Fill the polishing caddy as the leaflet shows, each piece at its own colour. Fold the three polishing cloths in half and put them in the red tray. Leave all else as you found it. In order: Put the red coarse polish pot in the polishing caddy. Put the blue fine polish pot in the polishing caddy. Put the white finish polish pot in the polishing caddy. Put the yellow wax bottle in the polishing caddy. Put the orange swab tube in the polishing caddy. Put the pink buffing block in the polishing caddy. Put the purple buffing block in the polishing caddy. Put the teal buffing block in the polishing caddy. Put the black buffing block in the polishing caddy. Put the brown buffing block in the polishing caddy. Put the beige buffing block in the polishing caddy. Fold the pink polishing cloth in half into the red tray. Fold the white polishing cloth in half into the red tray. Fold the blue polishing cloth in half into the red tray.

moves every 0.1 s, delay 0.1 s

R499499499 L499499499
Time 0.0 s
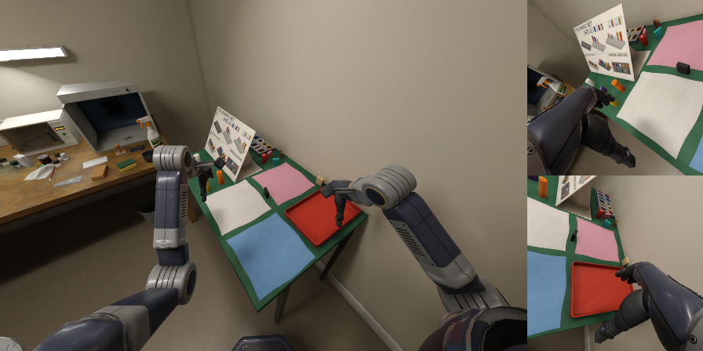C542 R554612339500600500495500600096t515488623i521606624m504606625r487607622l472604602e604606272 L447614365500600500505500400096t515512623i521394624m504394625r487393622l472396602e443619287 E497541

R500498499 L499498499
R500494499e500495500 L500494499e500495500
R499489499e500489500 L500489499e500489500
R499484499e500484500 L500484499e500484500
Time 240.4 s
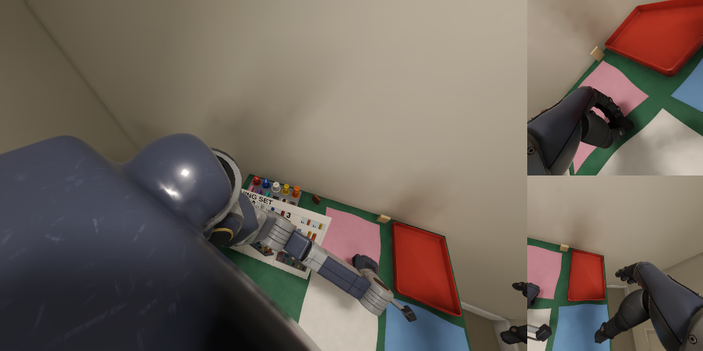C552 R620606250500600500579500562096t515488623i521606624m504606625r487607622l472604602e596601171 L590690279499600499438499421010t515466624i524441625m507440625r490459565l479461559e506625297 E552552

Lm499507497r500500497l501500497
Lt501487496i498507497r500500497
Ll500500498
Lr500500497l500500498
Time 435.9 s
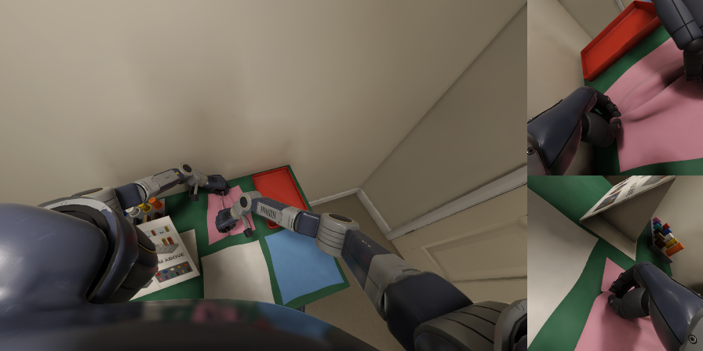C556 R460695310498600500402499479000t517546622i521560626m504555624r488552622l473554609e545614282 L446695354500600499405500470000t517453619i520437625m503439624r488443621l472441609e398598292 E512556

L495505498t503478487i499524491r500501500l500501500
Lt502477487m501512496r500502500
Ll500501500
Ll500501500
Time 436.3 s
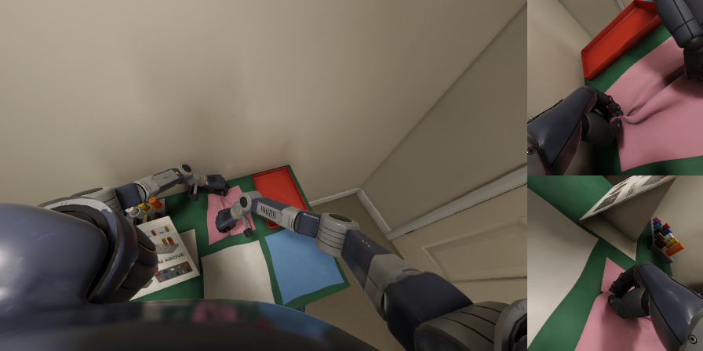C556 R460695310498600500402499479000t517546622i521560626m504555624r488552622l473554609e545614282 L446695354500600499405499469000t518452619i526439625m504439625r488445621l472443609e398598292 E512556

Lt503477487i494522491m501513495r500501500l500502500
hold
R502502498t499503499i499493498m501500500r500501500l499502500
R503500498t499497501i500495499m500501501r500503500l499504500 Lt502478488r500501500
R503499498500500500500t499484502i500504499m500510501r500511500l500508500 Lt502479489i494521492
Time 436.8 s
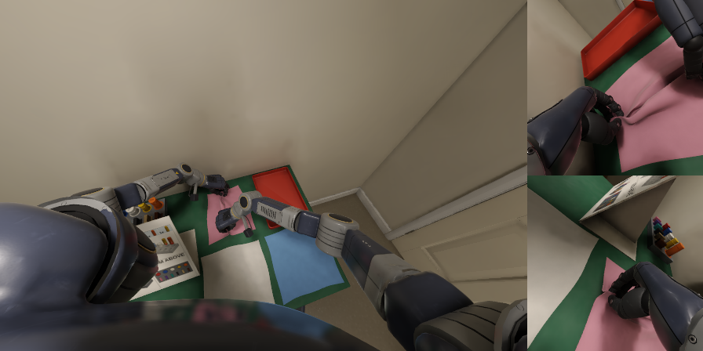C556 R460695310499600500402499478000t516546622i521560626m504555624r488552622l472555609e545614282 L446695354500600499405499469000t517452620i526439626m504439626r488446621l472445609e398598292 E512556

R503498499500500501500t499484503i500505500m500509501l500507500 Lt502481489m500512495
R503497499500500502500t499485502i500507500m500509501r500509500l499510500 Lt502482490i494520492l500501500
R504497499499500502500i500505500r500506500l500506500 Lt502483491
R504498500499500502500t500492500i500507500m500507500r500508500l501509500 Lt502484492i495519493m501511496
